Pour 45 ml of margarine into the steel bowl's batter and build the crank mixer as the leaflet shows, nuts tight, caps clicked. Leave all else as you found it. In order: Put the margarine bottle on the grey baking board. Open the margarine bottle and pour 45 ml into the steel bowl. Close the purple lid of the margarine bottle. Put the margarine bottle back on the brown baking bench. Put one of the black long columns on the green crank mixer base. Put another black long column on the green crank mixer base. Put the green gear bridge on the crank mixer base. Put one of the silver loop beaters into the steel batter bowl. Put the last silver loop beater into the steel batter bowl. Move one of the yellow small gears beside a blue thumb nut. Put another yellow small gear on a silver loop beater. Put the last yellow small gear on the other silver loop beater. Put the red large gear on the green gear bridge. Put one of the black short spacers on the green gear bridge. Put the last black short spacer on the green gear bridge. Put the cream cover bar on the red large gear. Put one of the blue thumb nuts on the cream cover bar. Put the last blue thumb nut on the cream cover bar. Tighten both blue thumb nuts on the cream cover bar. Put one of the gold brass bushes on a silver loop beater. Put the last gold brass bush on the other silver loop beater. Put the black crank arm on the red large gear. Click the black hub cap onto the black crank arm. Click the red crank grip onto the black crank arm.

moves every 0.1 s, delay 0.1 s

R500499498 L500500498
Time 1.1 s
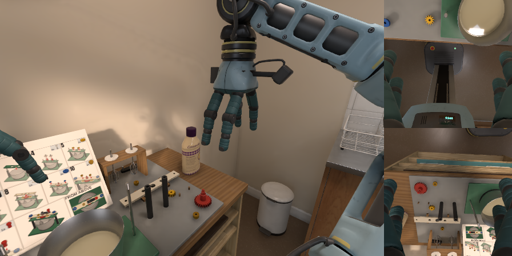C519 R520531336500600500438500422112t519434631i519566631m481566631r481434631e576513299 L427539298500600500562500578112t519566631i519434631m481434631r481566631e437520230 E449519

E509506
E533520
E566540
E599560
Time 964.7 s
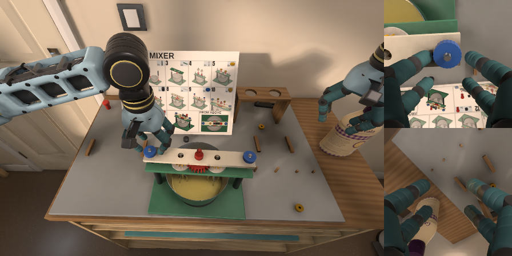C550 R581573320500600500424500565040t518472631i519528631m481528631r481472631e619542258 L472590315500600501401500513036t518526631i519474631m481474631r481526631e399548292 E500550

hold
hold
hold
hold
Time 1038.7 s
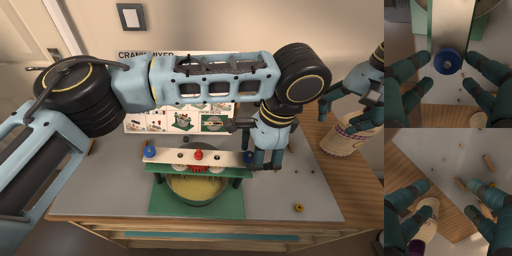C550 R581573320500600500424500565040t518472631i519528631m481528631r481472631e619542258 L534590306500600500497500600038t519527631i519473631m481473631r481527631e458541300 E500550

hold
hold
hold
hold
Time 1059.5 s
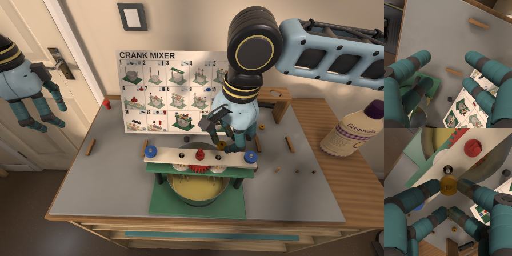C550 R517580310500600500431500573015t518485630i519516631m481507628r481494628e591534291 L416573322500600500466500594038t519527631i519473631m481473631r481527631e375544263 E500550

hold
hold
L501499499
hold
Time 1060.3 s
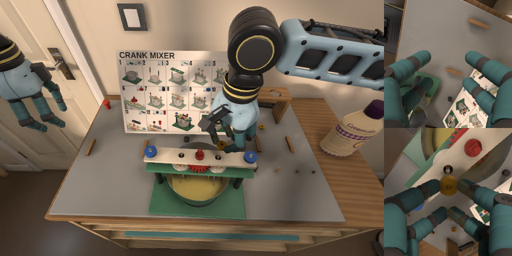C550 R517581310500600500431500572015t518485630i519516631m481507628r481494628e591534291 L416573322500600500466500594038t519527631i519473631m481473631r481527631e375544263 E500550

hold
hold
hold
hold
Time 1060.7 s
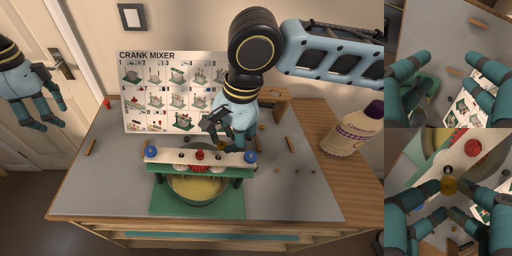C550 R517581310500600500431500572015t518485630i519516631m481507628r481494628e591534291 L416573322500600500466500594038t519527631i519473631m481473631r481527631e375544263 E500550

hold
hold
hold
hold
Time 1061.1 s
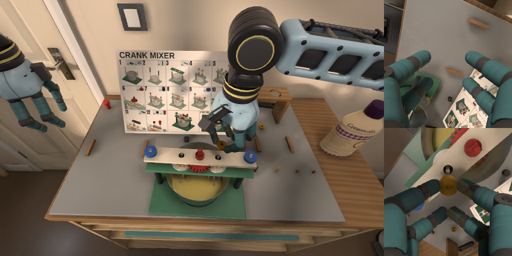C550 R517581310500600500431500572015t518485630i519516631m481507628r481494628e591534291 L416573322500600500466500594038t519527631i519473631m481473631r481527631e375544263 E500550

hold
hold
hold
hold
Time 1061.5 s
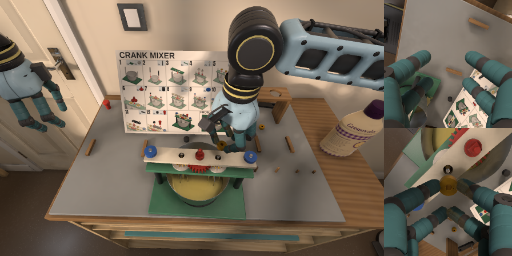C550 R517581310500600500431500572015t518485630i519516631m481507628r481494628e591534291 L416573322500600500466500594038t519527631i519473631m481473631r481527631e375544263 E500550

hold
hold
hold
hold
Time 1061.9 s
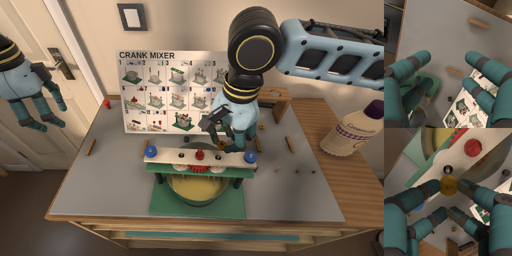C550 R517581310500600500431500572015t518485630i519516631m481507628r481494628e591534291 L416573322500600500466500594038t519527631i519473631m481473631r481527631e375544263 E500550

hold
hold
hold
hold
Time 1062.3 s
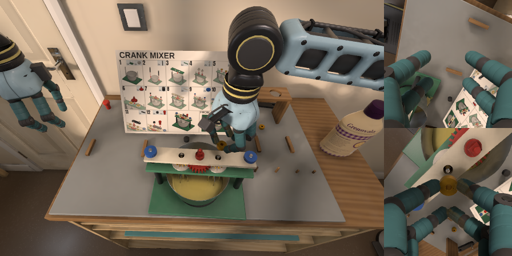C550 R517581310500600500431500572015t518485630i519516631m481507628r481494628e591534291 L416573322500600500466500594038t519527631i519473631m481473631r481527631e375544263 E500550

hold
hold
hold
hold
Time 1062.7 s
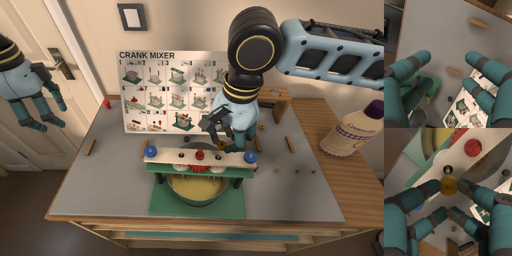C550 R517581310500600500431500572015t518485630i519516631m481507628r481494628e591534291 L416573322500600500466500594038t519527631i519473631m481473631r481527631e375544263 E500550

Rt500509497i500484493
hold
hold
hold
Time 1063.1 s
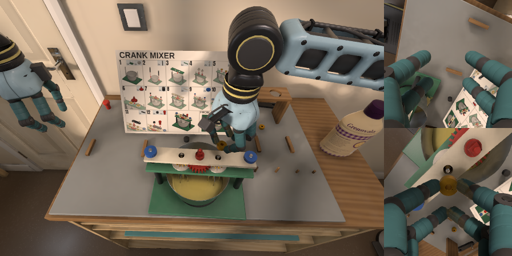C550 R517581310500600500431500572015t518485631i519516630m481507628r481494628e591534291 L416573322500600500466500594038t519527631i519473631m481473631r481527631e375544263 E500550

hold
hold
hold
hold
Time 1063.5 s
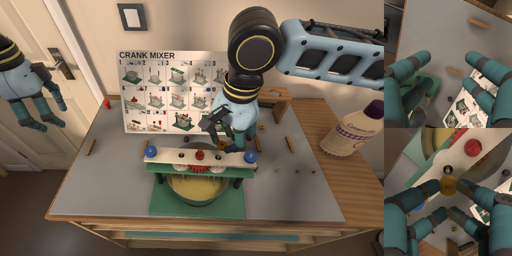C550 R517581310500600500431500572015t518485631i519516630m481507628r481494628e591534291 L416573322500600500466500594038t519527631i519473631m481473631r481527631e375544263 E500550

hold
hold
hold
hold
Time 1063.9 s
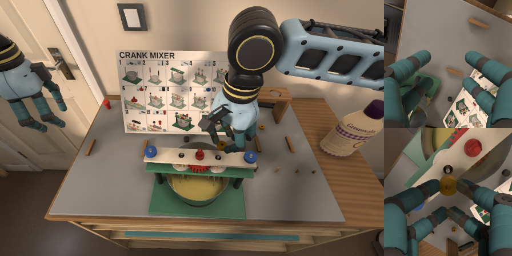C550 R517581310500600500431500572015t518485631i519516630m481507628r481494628e591534291 L416573322500600500466500594038t519527631i519473631m481473631r481527631e375544263 E500550

hold
hold
hold
hold
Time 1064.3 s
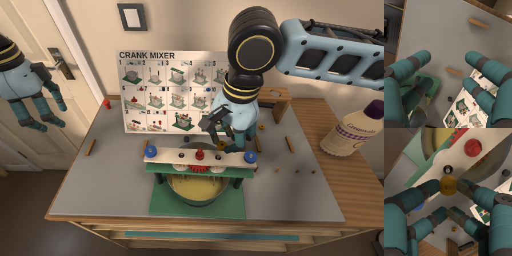C550 R517581310500600500431500572015t518485631i519516630m481507628r481494628e591534291 L416573322500600500466500594038t519527631i519473631m481473631r481527631e375544263 E500550

hold
hold
hold
hold
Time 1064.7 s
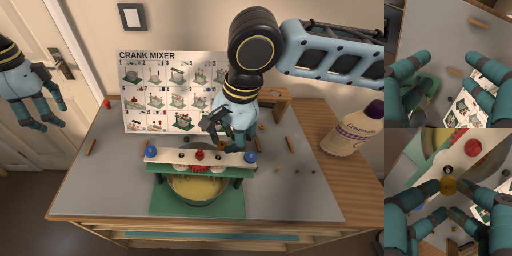C550 R517581310500600500431500572015t518485631i519516630m481507628r481494628e591534291 L416573322500600500466500594038t519527631i519473631m481473631r481527631e375544263 E500550

hold
hold
hold
hold
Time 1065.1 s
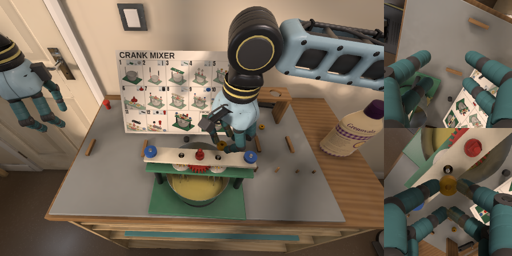C550 R517581310500600500431500572015t518485631i519516630m481507628r481494628e591534291 L416573322500600500466500594038t519527631i519473631m481473631r481527631e375544263 E500550

hold
hold
hold
hold
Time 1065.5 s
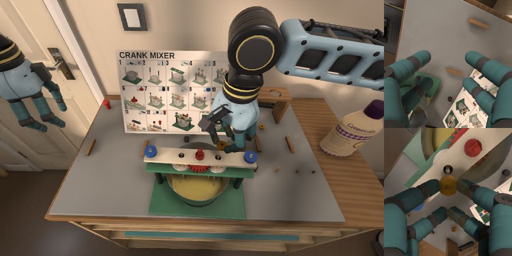C550 R517581310500600500431500572015t518485631i519516630m481507628r481494628e591534291 L416573322500600500466500594038t519527631i519473631m481473631r481527631e375544263 E500550

hold
hold
hold
hold
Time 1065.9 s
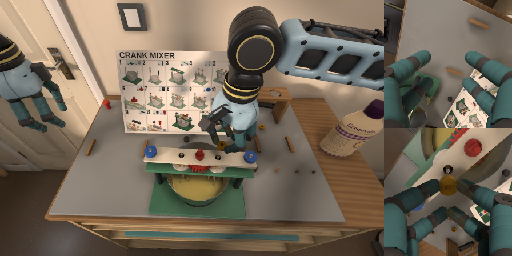C550 R517581310500600500431500572015t518485631i519516630m481507628r481494628e591534291 L416573322500600500466500594038t519527631i519473631m481473631r481527631e375544263 E500550

hold
hold
hold
hold
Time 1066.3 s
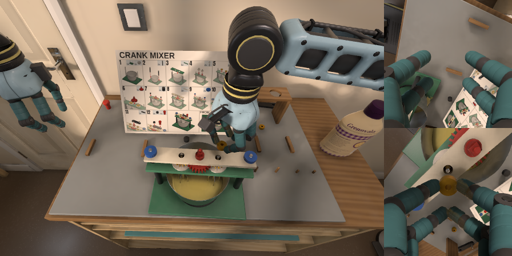C550 R517581310500600500431500572015t518485631i519516630m481507628r481494628e591534291 L416573322500600500466500594038t519527631i519473631m481473631r481527631e375544263 E500550

hold
hold
hold
hold
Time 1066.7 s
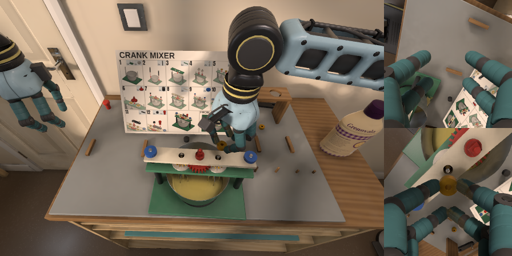C550 R517581310500600500431500572015t518485631i519516630m481507628r481494628e591534291 L416573322500600500466500594038t519527631i519473631m481473631r481527631e375544263 E500550

hold
hold
hold
hold
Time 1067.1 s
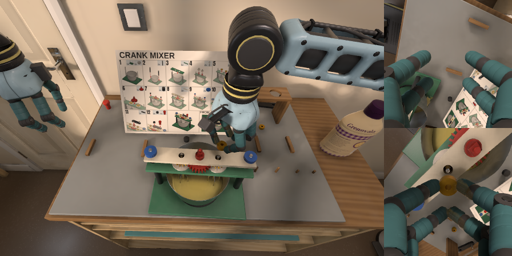C550 R517581310500600500431500572015t518485631i519516630m481507628r481494628e591534291 L416573322500600500466500594038t519527631i519473631m481473631r481527631e375544263 E500550

hold
hold
hold
hold
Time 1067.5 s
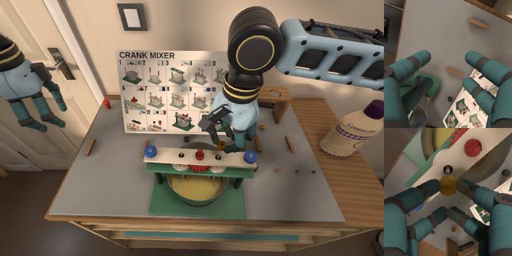C550 R517581310500600500431500572015t518485631i519516630m481507628r481494628e591534291 L416573322500600500466500594038t519527631i519473631m481473631r481527631e375544263 E500550

hold
hold
hold
hold
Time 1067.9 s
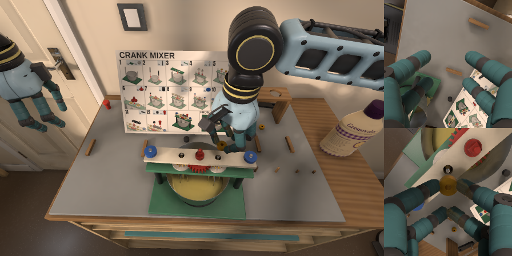C550 R517581310500600500431500572015t518485631i519516630m481507628r481494628e591534291 L416573322500600500466500594038t519527631i519473631m481473631r481527631e375544263 E500550

hold
hold
hold
hold
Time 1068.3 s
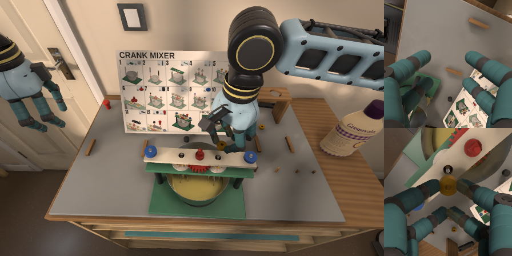C550 R517581310500600500431500572015t518485631i519516630m481507628r481494628e591534291 L416573322500600500466500594038t519527631i519473631m481473631r481527631e375544263 E500550

hold
hold
hold
hold
